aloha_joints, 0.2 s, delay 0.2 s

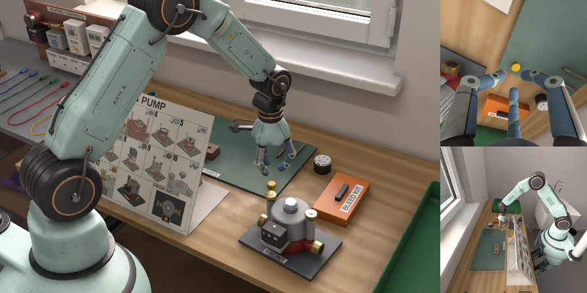R joints 18 33 102 3 38 -16, 465 -154 85, 0 0 -100, 100 -7 0, 31, tips 0 -24 146, 20 12 146, -20 12 146. Torso joints 280. Base. Camera -443 -704 936, 63 50 -59, 57 -82 -7
[0.307, 0.577, 1.779, 0.059, 0.661, -0.283, 0.22, 0.000, -0.024, 0.146, 0.020, 0.012, 0.146, -0.020, 0.012, 0.146, 0.280, 0.000, 0.000, 0.000]

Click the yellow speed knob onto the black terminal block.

[0.303, 0.637, 1.777, 0.077, 0.598, -0.296, 0.22, 0.000, -0.024, 0.146, 0.021, 0.012, 0.146, -0.020, 0.012, 0.146, 0.280, 0.000, 0.000, 0.000]
